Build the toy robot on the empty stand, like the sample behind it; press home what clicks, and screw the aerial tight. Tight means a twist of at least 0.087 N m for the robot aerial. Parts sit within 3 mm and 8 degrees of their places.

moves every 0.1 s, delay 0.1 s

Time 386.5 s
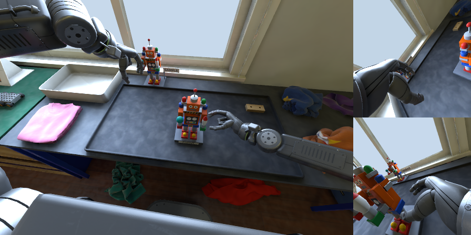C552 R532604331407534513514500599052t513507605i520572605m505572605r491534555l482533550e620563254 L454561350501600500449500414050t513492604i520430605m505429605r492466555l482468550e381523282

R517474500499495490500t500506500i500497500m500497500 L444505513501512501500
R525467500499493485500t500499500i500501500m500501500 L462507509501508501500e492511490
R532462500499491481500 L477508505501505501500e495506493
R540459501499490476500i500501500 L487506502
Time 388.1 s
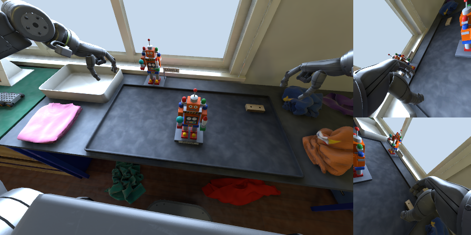C552 R590563331495600499466500594050t513508605i520571605m505571605r491534555l482533550e623531240 L434564355500600500438500422050t513492604i520430605m505429605r492466555l482468550e376530277

R506500499501498496500
R502500499
hold
hold
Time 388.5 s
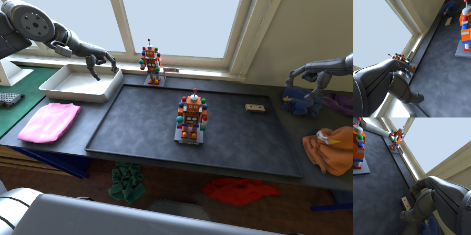C552 R592563331500600500464500593050t513508605i520571605m505571605r491534555l482533550e623531239 L434564355500600500438500422050t513492604i520430605m505429605r492466555l482468550e377530277

hold
hold
hold
hold
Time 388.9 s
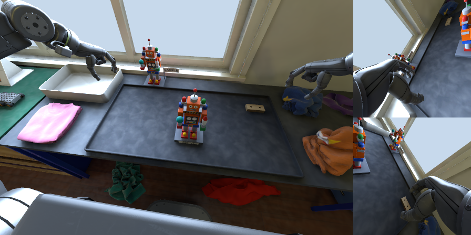C552 R592563331500600500463500593050t513508605i520571605m505571605r491534555l482533550e623531240 L434564355500600500438500422050t513492604i520430605m505429605r492466555l482468550e377530277

hold
hold
hold
hold
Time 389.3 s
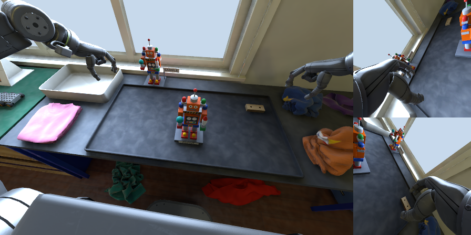C552 R592563331500600500463500593050t513508605i520571605m505571605r491534555l482533550e623531240 L434564355500600500438500422050t513492604i520430605m505429605r492466555l482468550e377530277

done
